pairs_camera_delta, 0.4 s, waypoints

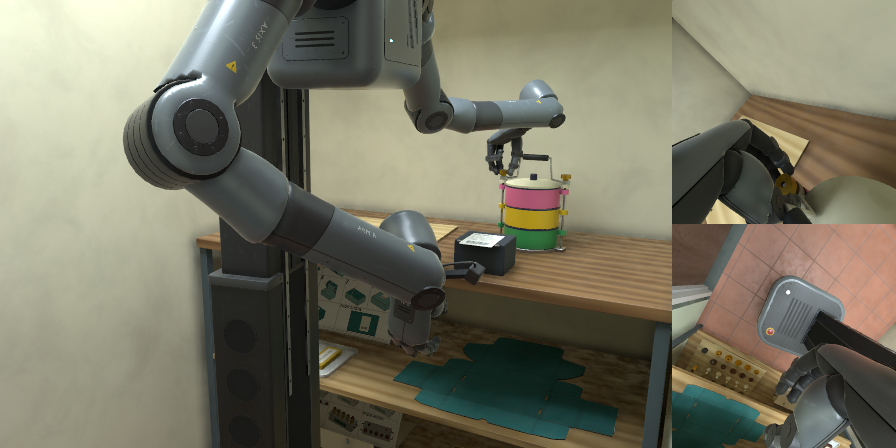R 161 162 934, 46 17 87, -37 93 1, 35, tips 17 21 124, 26 72 125, 6 73 124, -15 73 121. L 465 -150 1596, 0 98 21, 56 17 -81, 21, tips 16 -28 123, 25 -65 125, 6 -66 124, -13 -41 66. Base. Camera 1244, -1 -98 -21

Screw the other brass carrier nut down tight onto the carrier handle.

R: position x=+0 y=+0 z=+0 rotation rx=+0.0 ry=-0.2 rz=+0.1 grip=-1 thumb thumb_x=+0 thumb_y=+0 thumb_z=+0 index index_x=+0 index_y=+0 index_z=+0 middle middle_x=+0 middle_y=+0 middle_z=+0 ring ring_x=+0 ring_y=+0 ring_z=+0 | L: position x=+1 y=+2 z=-3 rotation rx=-0.1 ry=+31.0 rz=+6.6 grip=-19 thumb thumb_x=+2 thumb_y=-21 thumb_z=-6 index index_x=-1 index_y=+10 index_z=-4 middle middle_x=+0 middle_y=+9 middle_z=-4 ring ring_x=+0 ring_y=+0 ring_z=-3 | base forward=+0 left=+0 turn_left=+0.0
